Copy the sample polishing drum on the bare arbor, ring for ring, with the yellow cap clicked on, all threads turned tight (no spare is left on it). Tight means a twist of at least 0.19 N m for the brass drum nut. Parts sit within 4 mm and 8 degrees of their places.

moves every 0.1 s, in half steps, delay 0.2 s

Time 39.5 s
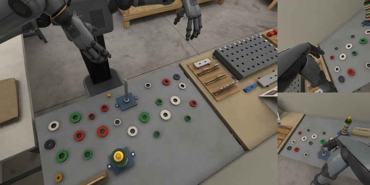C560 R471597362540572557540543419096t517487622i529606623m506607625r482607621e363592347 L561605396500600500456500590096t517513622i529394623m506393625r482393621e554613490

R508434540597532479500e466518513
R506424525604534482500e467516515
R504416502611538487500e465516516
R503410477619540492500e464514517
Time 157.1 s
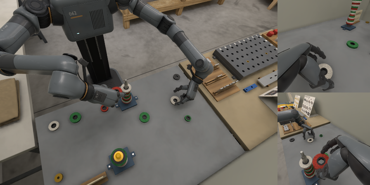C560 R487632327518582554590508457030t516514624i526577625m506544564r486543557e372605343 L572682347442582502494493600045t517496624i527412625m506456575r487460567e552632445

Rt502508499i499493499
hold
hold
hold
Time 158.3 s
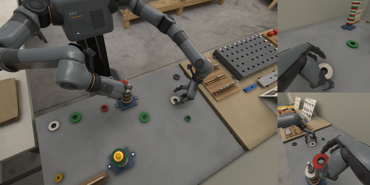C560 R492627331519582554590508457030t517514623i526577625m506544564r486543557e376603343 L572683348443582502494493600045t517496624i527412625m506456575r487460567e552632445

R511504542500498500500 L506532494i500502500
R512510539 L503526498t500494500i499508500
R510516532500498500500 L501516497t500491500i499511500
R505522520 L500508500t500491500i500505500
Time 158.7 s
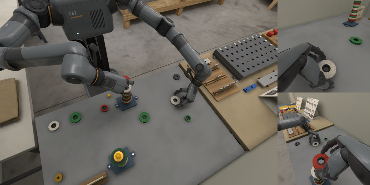C560 R493627337518582555590508458030t517514623i526577625m506544564r486543557e375603343 L573688347444583503494493600045t517496624i527412625m506456575r487460567e550633441

R502528508 Lt499491500i499505500
R502532499 Lt499502500i500502500
R502532499 Lt499498500i499506499m500500499r500500499
R502532499 Lt499496500i499508499m500500497r500500497
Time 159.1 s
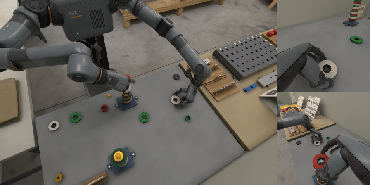C560 R495633342518582555591508458030t517514623i526577625m506544564r486543557e376605343 L574689347444583502494493600038t518492624i527419625m506456575r487460567e550634440

R500534500 L498506501t499494500
R500542500 L498504501t499493500m500500497r500500497
R500546500e498514501 Lm500500497r500500497
R500536500e500504500
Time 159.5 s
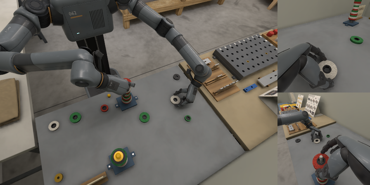C560 R495639342518582555591508458030t517514623i526577625m506544564r486543557e375608343 L574690346444583503494493600038t518493624i526422625m506456572r487460564e550634440

R500522500t501505500i499494499e500502500 Lt500493500i500506500m500500497r500500497
Rt501502500i500498500e500502500
Rt500499500i500501500 Lt500492500m500500497r500500497
Rt500499500i500502500
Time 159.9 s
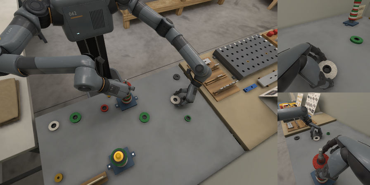C560 R495647342518582555591508458030t517514624i526577625m506544564r486543557e375610343 L574689346444583503494493600038t517493624i526422625m506456569r487460561e550634440

Rt500498500i500502500 Lm500500497r500499498
Rt500498500i500502500
Rt500496500i500504500
Rt500497500m500499504r500499504 Lt500493500m500499499r500498499
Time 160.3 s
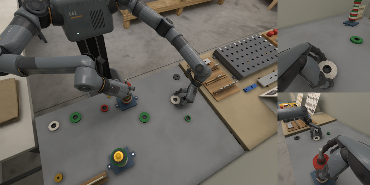C560 R495647342518582555591508458033t517512624i526579625m506544564r486543557e375610343 L574689346444583502494493600038t517493624i526422625m506456566r487459558e550634441

Rm500499507r500498506
Rm500499507r500498507
Rm500500506r500499505
Rr500500503
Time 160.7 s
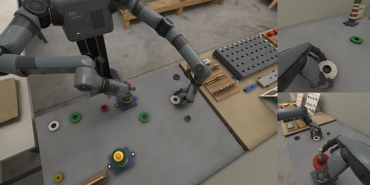C560 R495647342518582555591508458037t517509624i527583625m506543569r487541562e375610343 L574689346444583502494493600038t517493624i526422625m506455564r486457557e550634441

Rm500501503r500500502
hold
hold
R496500489t500495500i500505500 L500498500
R492498475 L498492501
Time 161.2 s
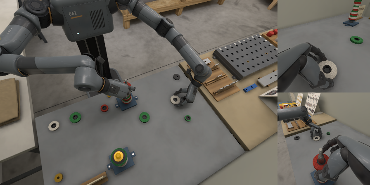C560 R495647342518582555591508458038t517509624i527583625m506544575r487540566e375610343 L574689346444583502494493600038t517493624i526422625m506455564r486457557e550634441

R485498455500498500500 L495478499500502500500
R478504443500494500500i500502500 L487464498500504500500
R470526439500488500500 L468450494500508500500
R464550440500482500500 L447442490500514500500
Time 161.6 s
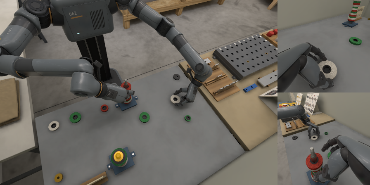C560 R493646336517582555591508459044t517505624i527587625m506544575r487540566e374610343 L573688346444583503494493600038t517493624i526422625m506455564r486457557e551634441

R455566448500476500500 L432436487500518500500e510478508
R444572457500472500500 L423434485500522500500
R431566467497470499500 L422430486500522500500
R419558474497470499500 L419432486501522502500
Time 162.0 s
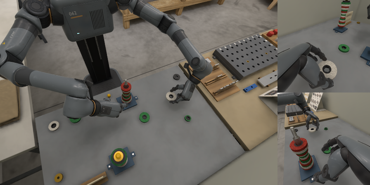C560 R484658323509582557596508473046t517504624i527588625m506544575r487540566e376616343 L561674344445583509505493600038t517493624i526422625m506455564r486457557e553630444

R409546480500470500500 L421430485501522502500
R401540487501470502500 L421432485498522501500
R396536490500470500500e471502506 L421432485498522501500
R394534491500470500500 L420432487501522502500t502492500
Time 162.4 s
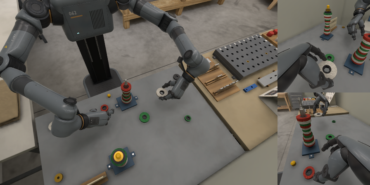C560 R465669317497582557600507495046t517504624i527588625m506544575r487540566e374622345 L543659341447583518521492597038t517493624i526422625m506455564r486457557e553627442

R394532491500470500500 L419430486501522502500e491474461
R396534490501470502500 L421432485500520500500
R404532492499472503500 L421432485500520500500
R419526493499476503500 L419432486501522502500
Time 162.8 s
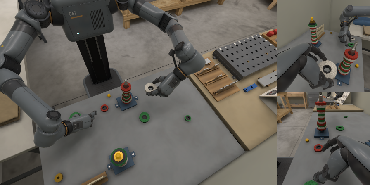C560 R442677315485582555598506517046t517504624i527588625m506544575r487540566e368623347 L526645338450582526537493593038t517492624i526422625m506455564r486457557e551622435

R443518495501482502500 L421432485499522503500
R466512497501488502500 L426438486498520501500
R484504500 L455462492500512500500
R496500500 L486486499
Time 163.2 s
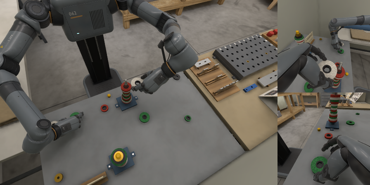C560 R426682314477582553594506532046t517504624i527588625m506544575r487540566e365625348 L509630334454582534551493586038t517492624i526422625m506455564r486457557e547617424

hold
hold
hold
hold
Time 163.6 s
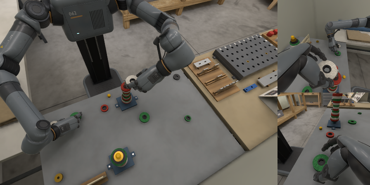C560 R425682314475582552594507534046t517504624i527588625m506544575r487540566e365625348 L505627334455582536554493584038t517492624i526422625m506455564r486457557e545615421

L499500498
hold
hold
L500500500
